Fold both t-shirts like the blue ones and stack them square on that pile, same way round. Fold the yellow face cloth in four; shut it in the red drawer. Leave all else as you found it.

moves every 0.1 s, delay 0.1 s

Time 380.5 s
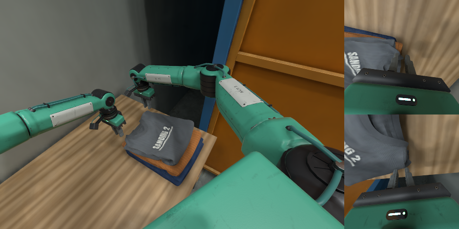C546 R466651410508600495414509551020e539575364 L435651363507600495414509551019e394566286 E468546

hold
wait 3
R501498498
hold
hold
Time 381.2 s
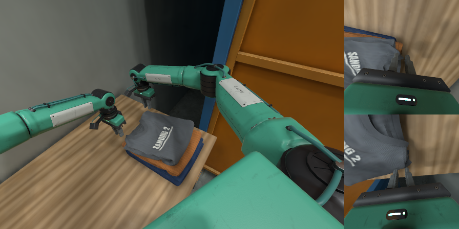C546 R467651410508600495414510551020e539575364 L435651363507600495414509551019e394566286 E468546

R500499499
hold
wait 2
R502496496500500501503 L503496496500500500503
R506493494501500502506 L508492494501500501506
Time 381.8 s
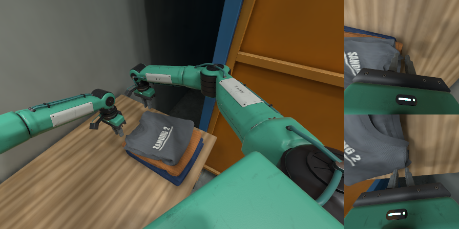C546 R467651410508600495414510551020e539575364 L435651363507600495414509551019e394566286 E468546

R513488492502500502500 L515487492502500502500e503488503
R519483489502500503506 L523484488502500502506
R525481486502500504500 L531482485502500503500
R529483483502500504506 L537483482502500504507
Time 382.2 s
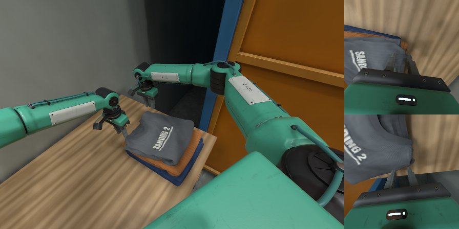C546 R473646406504600498414504551032e555572366 L443646359504600498414505551031e394560286 E468546

R532487481502500503500 L540487481502500503500
R534492480501500502508 L541492480501500501507e517489509
R536495480 L541494480e519492510
R538496480499500500506 L543495479500500500506
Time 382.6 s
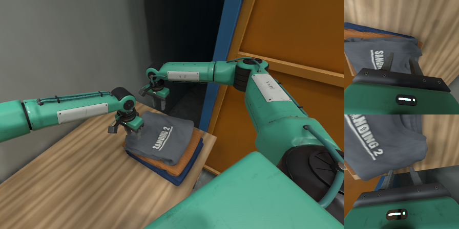C546 R487640399499600501414499551046e575569364 L461640352500600500414500551045e400553290 E468546

R538496479 L544496478
R537499479500500500503 L543498478500500500503
R535499481 L541499479e524501510
R533500482 L539500480e524499509
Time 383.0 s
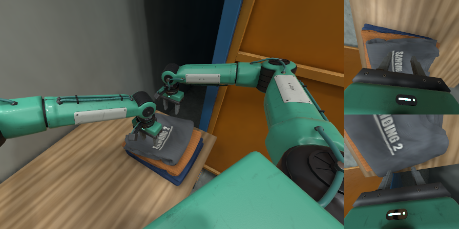C546 R502640391499600501414499551054e588568359 L478639344500600500414500551054e407553293 E468546

R532504482 L537503480
R531507483499500499503 L536507481500500500503
R526508486 L531508483
R520508488 L525507486
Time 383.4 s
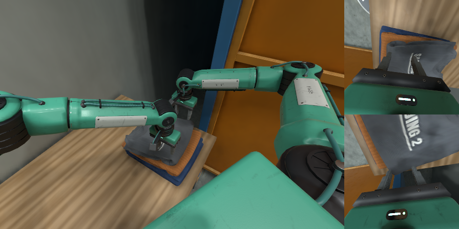C546 R518643383500600500414500551057e604567352 L497642335500600500414500551057e420555298 E468546

R513505491 L517505490
R508502495 L510503494
R504501497 L504501496
hold
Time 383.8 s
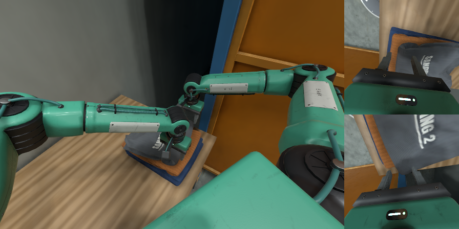C546 R523645380500600500414500551057e608567349 L504645332500600500414500550057e424557299 E468546

hold
hold
hold
R500499498501500501500
L500498499
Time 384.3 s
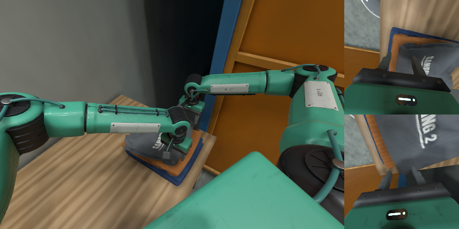C546 R523645380500600500414500551057e608567349 L504645332500600500414500550057e424557299 E468546

R500499498501499501500 L500497499
R501499498501499502500 L499496498
R501500497501500503500 L499496498500500500497e501495500
R501500497502500503500 L499496498500499500500e501495500
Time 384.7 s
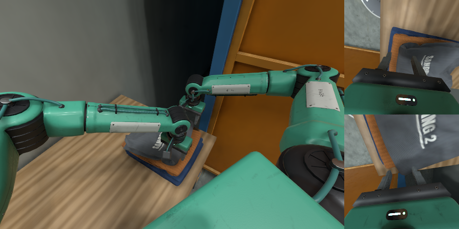C546 R524645380497600501413497550057e609567348 L504644332500600500414500550057e423556299 E468546

R501499497502499504497 L499495498e500498500
R502500497502499504500 L498494498
R502500497503499504500 L498494497
R502501496503499505500 L497494497500499500500
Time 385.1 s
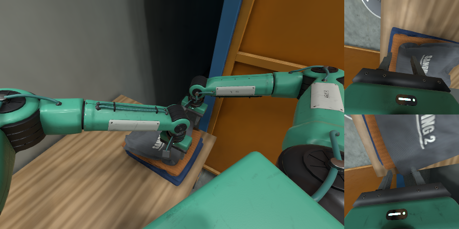C546 R525646379491600504413490549054e613567345 L503642332500600500413500550054e423554298 E468546

R502501496503499506500 L496493497500499500497
R503501497503499506500 L495493496500499500500
R502501497503498506497 L494492495
R502502496504499507500 L492492494500499500500
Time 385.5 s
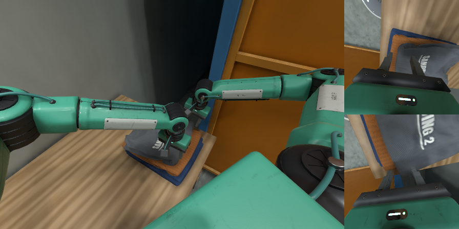C546 R525647378483598508414482547054e617567342 L502640331500600500413500549051e421552298 E468546

R502502496504499507500 L491492494500498500500
R502502497504498507500 L491492494
R502502497504498508500 L490493494501499500496
R502503496504499508500 L489493493500499499500
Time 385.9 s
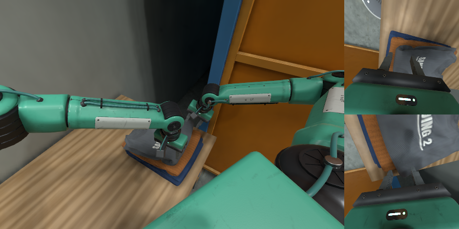C546 R527648377472595514416468543051e624566336 L497636329500600500412500547050e416549296 E468546

R502502496504499507497 L489493492500499499500
R501503497504498507500 L488493492500499500500
R501503498504498507500 L487493492
R501503498503499507500 L487494492500499500500e489492495
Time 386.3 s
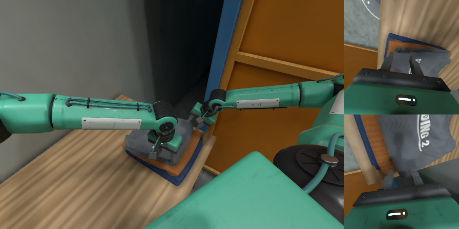C546 R527650377462591518418458540048e627565333 L493634326501600500411501546047e411548295 E468546

R500502498504499507500 L486494491500498500497
R500502498504499507500 L485494491
R499503497504499507497 L485494490500499500500
R500503498503499507500 L481494489500497500500
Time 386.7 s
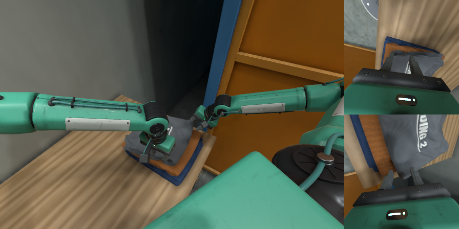C546 R527652376451584523423446535048e630564329 L486631323501600500410501544044e403544291 E468546

R500503498502498506496 L476494487500495500500
R499503498503498505500 L470494483500495500500
R499504498503499505500 L464495480500495500496e470491480
R499504498502499505500 L459495478499495500500
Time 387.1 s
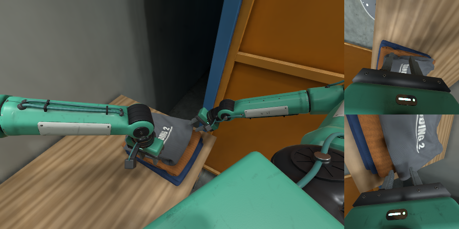C546 R527654376443578525428438531044e631564327 L475629316501600501407501537044e391541284 E468546

R499504499502499505500 L458494477499495500500
R498504499502499505500 L456495476500495501500
R498505498502499505500 L455496476500495501500e465493466
R498504498502499505500 L457496476500494500500e468493464
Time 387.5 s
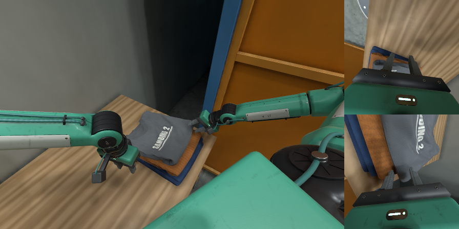C546 R527655376438574526432432528044e631564328 L459627308501600501405500531040e379539273 E468546

R498504499502499505500 L460497477500494500500e469497463
R498504499502499505500 L464498479499495500497e473498465
R499503499502499503500 L469499481499496500497
R499502499 L472499483500495501500
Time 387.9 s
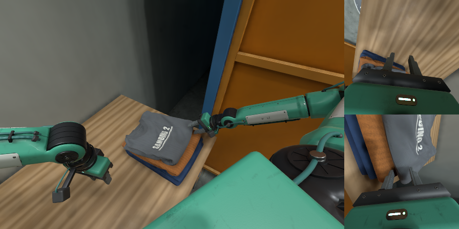C546 R527658377431567527437426525044e631565329 L439626298501600500402501522037e363536254 E468546

R498503499500500501500 L473500483500495501500
R497503499 L474500483500496500500
R496502499 L475500484500495500500
R496502499 L477500485500495500500e490499474
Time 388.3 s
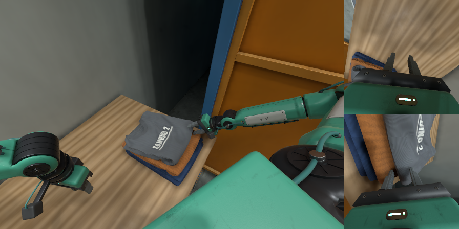C546 R526660377430567527438425525044e630566330 L428626291501600501401501515037e355537240 E468546

R497502500 L479501486500496501500
R497501500 L482501487499496501500
R497501500 L484502488499496500500
R497501500 L485502490500497500500
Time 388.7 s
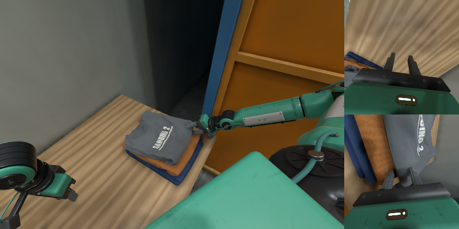C546 R525661377430567527438425525044e629567331 L419626285500600500400500508037e352538229 E468546

R497501500 L487501491500497500500
R497501500 L489501492500497500500
R497500500 L492501493500498500500
R497500499 L493501493500498500500
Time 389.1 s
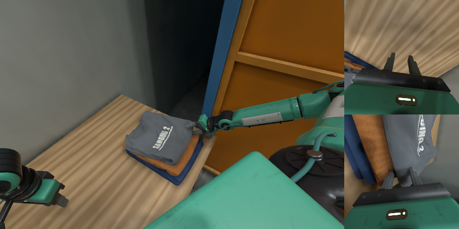C546 R524661378431567527438425525044e628568332 L414627282501600500400501504037e350539223 E468546

R498500499 L494501494
R498500500 L495501495500499500500
L497501496500499500500
L498500498
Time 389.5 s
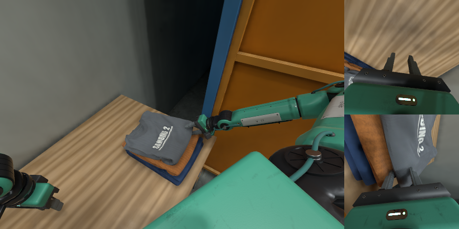C546 R523662378431567527438426525044e628569332 L412628280501600500400501502037e349540220 E468546

L499500498
hold
R499499499
hold
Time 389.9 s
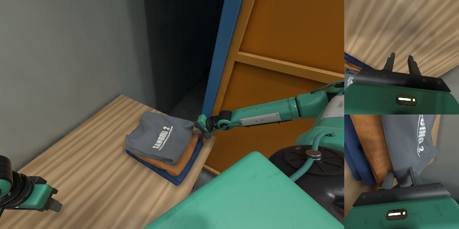C546 R523662378431567527438426525044e628569332 L411628279501600500400501502037e349540219 E468546

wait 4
L501500500
hold
L500499499
hold
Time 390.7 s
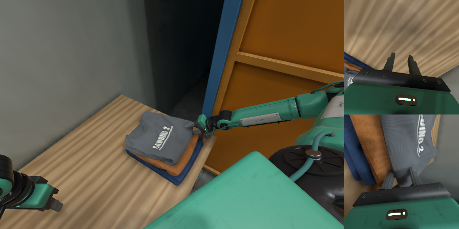C546 R523662378431567527438426525044e628569332 L411628280501600500400501502037e349540219 E468546

hold
R499500499501500500490
R499499499
hold
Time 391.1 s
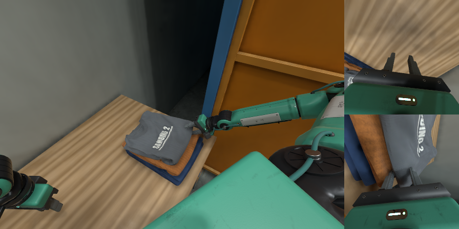C546 R523662378431567527438425524044e628569332 L411628280501600500400501502037e349540219 E468546

hold
hold
hold
hold
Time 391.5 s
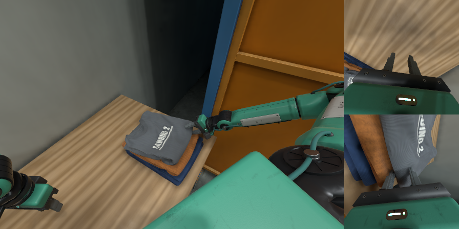C546 R523662378431567527438425524034e628569332 L411628280501600500400501502037e349540219 E468546

hold
R500499499500500500491
hold
hold
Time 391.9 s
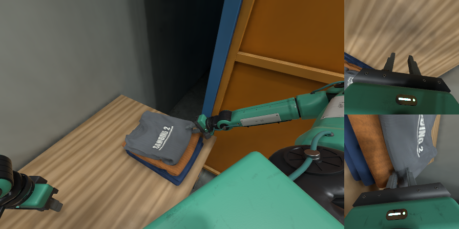C546 R523662378431567527438425524026e628569332 L411628280501600500400501502037e349540219 E468546

hold
R499499498500500500492
hold
R499498499500500500497
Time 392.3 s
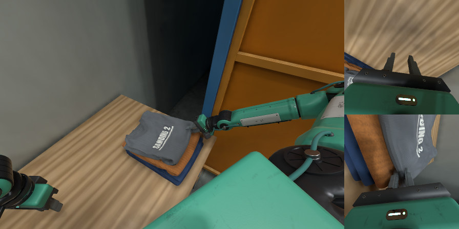C546 R523662378430567527438425524018e628569332 L411628280501600500400501502037e349540219 E468546

R500498499
R500499498500500500494
hold
hold
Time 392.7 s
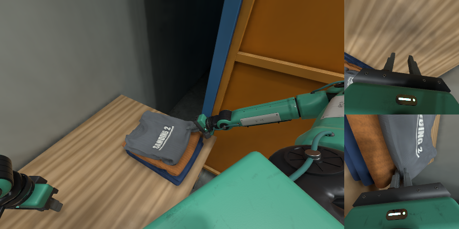C546 R523661378430567527438425524011e628569332 L411628280501600500400501502037e349540219 E468546

R500499499
R500499499500500500495
R499499499500500500495
hold
hold
